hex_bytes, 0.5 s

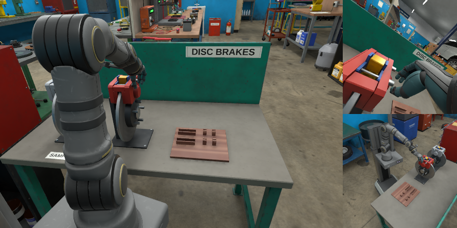R -143 318 797, -13 95 29, 38 -22 90, 22, tips 13 22 105, 18 57 106, 3 56 105. Base. Camera 1350, -2 50 87, 100 3 0

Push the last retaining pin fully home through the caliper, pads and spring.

6C98CD6118EA94552241E7FF7468008008BE8008008BC7FD800800800
